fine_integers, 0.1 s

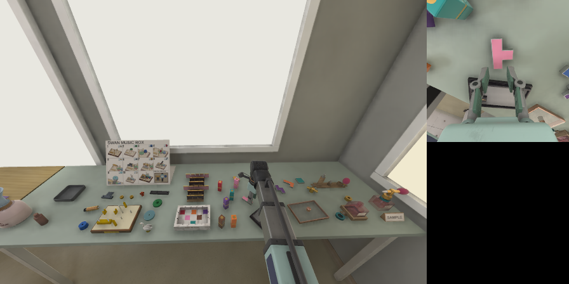R 594 334 48, 0 0 -100, 99 -15 0, 35. Base. Camera 30 220 740, 71 48 -51, 56 -83 0
59407,33377,4844,-23846,-20451,-35,3458,0,0,0

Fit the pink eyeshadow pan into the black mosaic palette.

59437,33337,3536,-23856,-20438,-30,3458,-5,18,2
